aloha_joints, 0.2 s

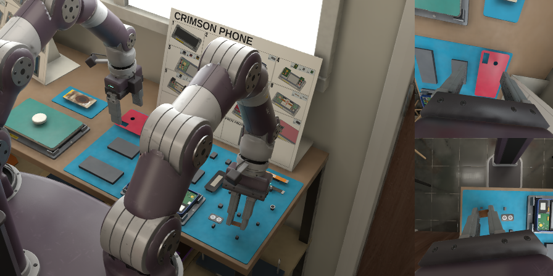R joints 1 40 23 93 -3 50 -10, 368 -205 46, -43 -3 -90, -18 98 5, 22. L joints 3 43 18 79 0 39 -95, 525 216 68, 0 0 -100, 100 -2 0, 78. Torso joints 718. Base. Camera -397 -586 1066, 63 38 -67, 52 -85 1
[0.060, 0.756, 0.315, 1.381, 0.002, 0.687, -1.654, 0.83, 0.024, 0.699, 0.401, 1.618, -0.052, 0.866, -0.175, 0.23, 0.718, 0.000, 0.000, 0.000]

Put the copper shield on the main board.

[0.060, 0.756, 0.315, 1.381, 0.003, 0.686, -1.655, 0.83, -0.067, 0.657, 0.413, 1.653, -0.046, 0.819, -0.252, 0.22, 0.718, 0.000, 0.000, 0.000]
